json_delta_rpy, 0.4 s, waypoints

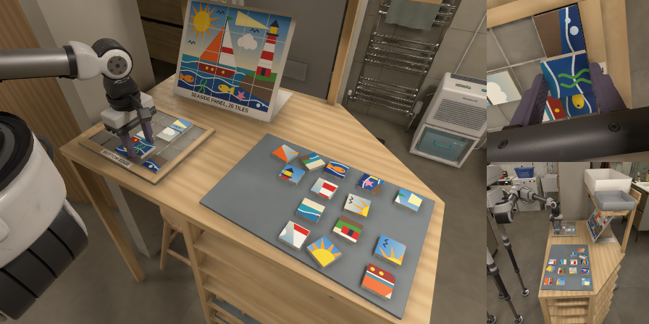R 582 238 55, 0 -1 -100, -100 7 0, 47. Base. Camera 222 -266 539, 62 36 -69, 50 -87 -1

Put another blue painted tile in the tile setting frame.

{"arm": {"position": {"x": 2.4, "y": 100.5, "z": -6.0}, "rotation": {"roll": 0.6, "pitch": -0.4, "yaw": 1.3}, "grip": 0.39}, "base": {"forward": -0.3, "left": 0.0, "turn_left": 0.0}}
